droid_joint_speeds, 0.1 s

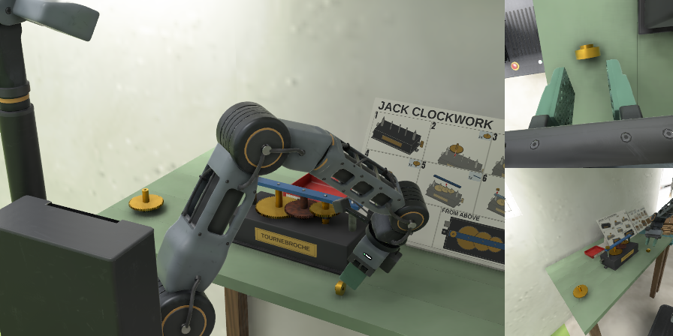R joints 39 22 107 24 72 -141, 402 -179 55, 1 50 -87, 100 0 1, 36. Torso joints 378. Base. Camera -885 -710 893, 79 46 -41, 49 -87 -3

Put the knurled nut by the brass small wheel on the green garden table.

[-0.05, 0.08, 0.06, 0.03, -0.08, -0.04, 0.62, 0.001, 0.000, 0.000, 0.00]
